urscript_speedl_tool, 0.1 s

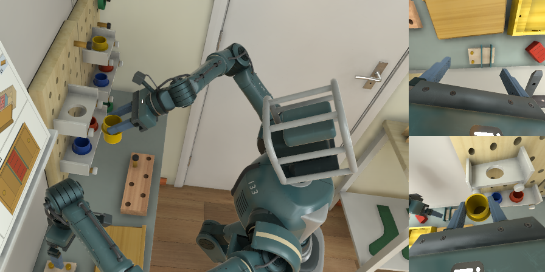R -113 723 699, -80 59 -8, -10 0 100, 47. L -168 890 430, 0 100 0, -28 0 -96, 110. Base. Camera 1133, 13 72 68, 98 -18 0

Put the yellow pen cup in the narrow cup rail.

speedl(in_tool([0.226, 0.120, 0.042, -0.18, 0.00, 0.14]), a=5) # right
rq_move(168) # right
speedl(in_tool([0.000, 0.000, 0.000, 0.00, 0.00, 0.00]), a=5) # left
rq_move(0) # left
set_base([0.000, 0.000, 0.00])
